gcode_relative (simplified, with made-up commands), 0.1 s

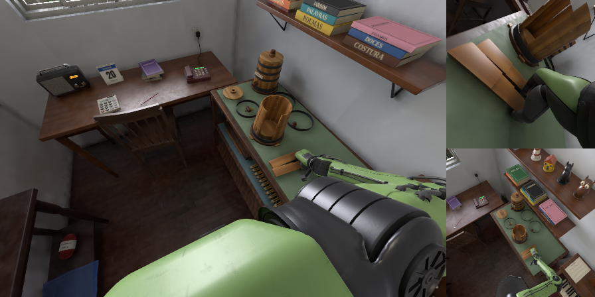R 286 -547 809, -4 -32 -95, 99 -11 -1, 22, tips 15 21 124, 15 73 125, 7 44 68, -10 41 61. Base. Camera 113 -28 1529, 50 -22 -84, -41 -91 0

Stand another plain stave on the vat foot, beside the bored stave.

G91 G1 X0.0 Y-0.3 Z8.0 A0.0 B0.0 C0.0 S7.4
